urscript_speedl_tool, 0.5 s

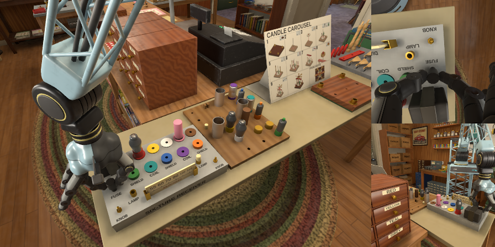R -219 475 290, -2 100 -3, -94 -3 -34, 18, tips 0 -22 175, 30 113 167, 0 20 178, -30 114 166. Camera 560, -2 68 73, 100 3 0

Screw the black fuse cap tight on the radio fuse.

speedl(in_tool([0.000, 0.000, 0.000, 0.01, 0.00, 0.84]), a=5)
rq_move(221)
set_thumb([0.000, -0.028, 0.009])
set_index([0.000, 0.009, -0.007])
set_middle([0.000, 0.044, 0.017])
set_ring([0.000, 0.008, -0.004])
